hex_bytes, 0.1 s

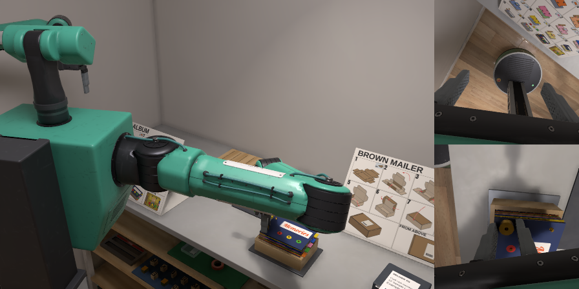R 156 796 1011, 0 100 0, 38 0 93, 28. L -514 422 1300, 0 100 0, 98 0 -22, 110. Base. Camera 893, 0 44 90, 100 0 0

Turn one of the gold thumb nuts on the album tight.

800800800800800800BDD800800800800800800000800800800
